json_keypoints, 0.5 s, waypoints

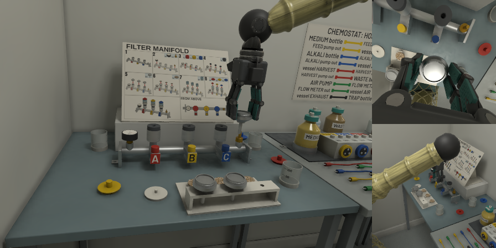R 680 -212 205, 0 0 -100, -33 -94 0, 56. Camera 215 298 362, 79 -54 -29, -54 -84 8
{"arm": {"points": [680.1, -212.0, 325.3, 692.1, -176.0, 205.4, 667.0, -247.3, 205.3]}}

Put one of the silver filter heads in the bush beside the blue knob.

{"arm": {"points": [782.9, -235.0, 345.9, 795.6, -202.1, 225.9, 770.8, -268.5, 225.9]}}
